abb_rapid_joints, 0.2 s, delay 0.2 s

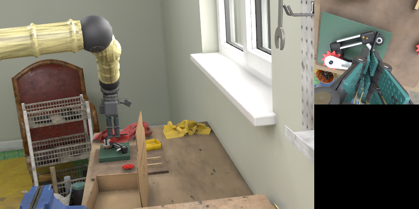R joints 93 25 59 91 -85 -62 93, 761 -48 118, -4 0 -100, -48 -87 2, 3. Torso joints 804. Base. Camera -84 -1774 720, 51 82 -25, 83 -54 -9
MoveAbsJ [93.3,24.7,59.4,90.9,-85.1,-61.9,92.7], vmax, fine, tool0;
g_MoveTo 2.8;
Set_torso [804.5];
Set_base [0.0,0.0,0.0];

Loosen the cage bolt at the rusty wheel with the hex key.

MoveAbsJ [94.3,20.9,58.0,89.5,-84.4,-61.7,47.9], vmax, fine, tool0;
g_MoveTo 0.0;
Set_base [0.2,0.0,0.0];
